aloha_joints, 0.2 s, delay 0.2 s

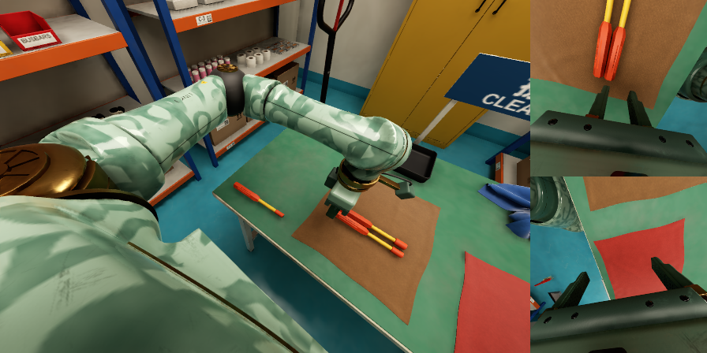R joints 99 73 -77 133 138 -121 11, 382 -301 951, 0 0 -100, 100 1 0, 110. L joints 96 22 -91 110 117 -107 34, 437 44 867, 1 -1 -100, -100 -3 -1, 33. Torso joints 240. Base. Head 40 53. Camera 166 47 1266, 47 39 -80, 64 -77 0
[1.669, 0.389, -1.583, 1.920, 2.036, -1.874, 0.594, 0.30, 1.719, 1.279, -1.336, 2.319, 2.400, -2.116, 0.192, 1.00, 0.240, 0.000, 0.000, 0.000, 0.693, 0.920]

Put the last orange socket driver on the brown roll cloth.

[1.669, 0.656, -1.604, 2.193, 2.023, -1.861, 0.605, 0.34, 1.720, 1.278, -1.337, 2.320, 2.400, -2.118, 0.194, 1.00, 0.240, 0.000, 0.000, 0.000, 0.693, 0.920]
